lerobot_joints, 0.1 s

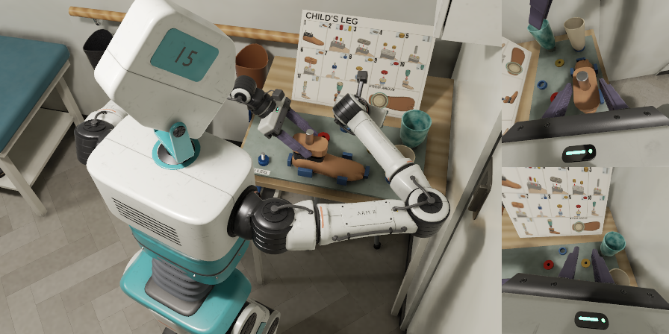R joints 84 58 -81 117 -130 73 63, 585 -249 205, 70 0 -71, 0 -100 1, 32. L joints 70 24 -81 99 -104 47 -5, 471 -117 118, 16 -71 -68, -98 -22 0, 68. Torso joints 374. Base. Camera -400 -527 1285, 49 35 -80, 51 -86 -7
{"right_j1.pos": 84.0, "right_j2.pos": 57.9, "right_j3.pos": -80.7, "right_j4.pos": 117.0, "right_j5.pos": -130.2, "right_j6.pos": 72.7, "right_j7.pos": 63.0, "right_grip.pos": 25, "left_j1.pos": 69.8, "left_j2.pos": 23.9, "left_j3.pos": -80.5, "left_j4.pos": 99.4, "left_j5.pos": -104.4, "left_j6.pos": 47.1, "left_j7.pos": -5.3, "left_grip.pos": 53, "t1.pos": 373.7, "forward.pos": 0.0, "left.pos": 0.0, "turn_left.pos": 0.0}

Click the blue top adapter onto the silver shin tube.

{"right_j1.pos": 84.0, "right_j2.pos": 58.0, "right_j3.pos": -80.7, "right_j4.pos": 117.0, "right_j5.pos": -130.2, "right_j6.pos": 72.7, "right_j7.pos": 63.0, "right_grip.pos": 25, "left_j1.pos": 72.5, "left_j2.pos": 24.7, "left_j3.pos": -78.7, "left_j4.pos": 101.8, "left_j5.pos": -103.1, "left_j6.pos": 50.1, "left_j7.pos": -2.0, "left_grip.pos": 53, "t1.pos": 373.8, "forward.pos": 0.0, "left.pos": 0.0, "turn_left.pos": 0.0}
